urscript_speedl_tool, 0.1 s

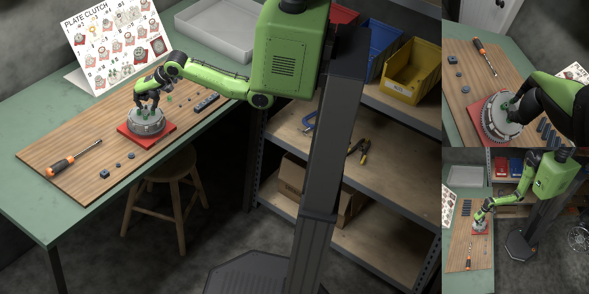R -200 1330 1590, 2 100 6, -98 0 20, 13, tips 15 27 124, 15 67 126, 6 43 74, -10 40 66. Base. Camera 2317, 3 69 73, 100 -4 0

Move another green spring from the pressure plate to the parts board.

speedl(in_tool([0.035, 0.015, 0.043, -0.04, 0.05, -0.05]), a=5)
rq_move(226)
set_thumb([-0.001, 0.011, 0.000])
set_index([0.002, -0.017, -0.009])
set_middle([0.000, 0.000, 0.000])
set_ring([0.000, 0.000, 0.000])
set_base([0.000, 0.000, 0.00])
